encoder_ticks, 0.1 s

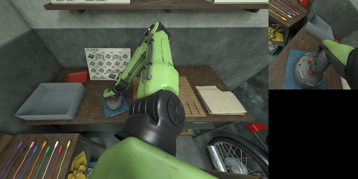R joints -51 106 126 -26 91, 380 -317 96, 1 -2 -100, 95 31 0, 6, tips 17 32 106, 18 62 108, 7 44 74, -10 40 66. Torso joints 781. Base. Head -66 52. Camera 80 -69 679, 25 -56 -79, -91 -41 0
1464,3250,3481,1756,3078,6,17,32,106,18,62,108,7,44,74,-10,40,66,781,0,0,2048,1297,2641

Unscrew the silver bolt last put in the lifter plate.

1447,3289,3496,1698,3208,6,17,32,106,17,62,108,6,44,74,-10,40,66,781,0,0,2048,1297,2641
